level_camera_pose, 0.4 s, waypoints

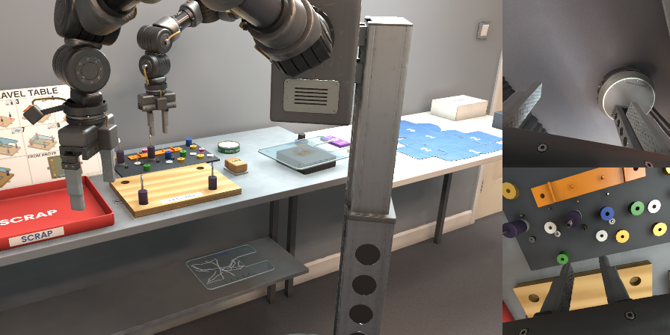R -290 475 1540, 0 100 0, 85 0 53, 34. L -266 351 792, 0 100 0, 16 0 99, 110. Base. Camera 1453, 1 36 93, 100 -2 0
R427619635500600500585500553034 L434588448500600500516500599110 B500500500

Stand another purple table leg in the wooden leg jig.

R418619645500600500585500553034 L433588448
